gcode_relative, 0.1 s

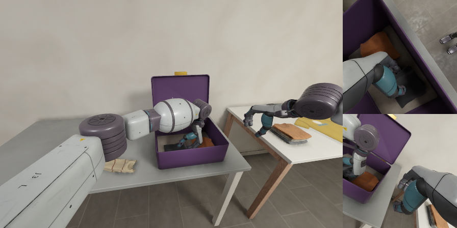R 652 -462 1028, 14 0 -99, 99 1 14, 50, tips 21 23 153, 30 93 154, 6 93 154. L 748 -153 853, 0 74 -68, 0 68 74, 33, tips 21 -31 153, 30 -85 155, 6 -85 155. Base. Head -8 30. Camera 236 -13 1381, 86 -12 -50, -14 -99 0

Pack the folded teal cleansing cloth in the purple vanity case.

T1 G91 G1 X0.0 Y0.0 Z0.0 A0.0 B0.0 C0.0 S49.9
T2 G91 G1 X0.2 Y-3.1 Z1.0 A-2.2 B-0.2 C0.0 S34.5
T2 M100 (thumb) -0.2 1.4 -0.1
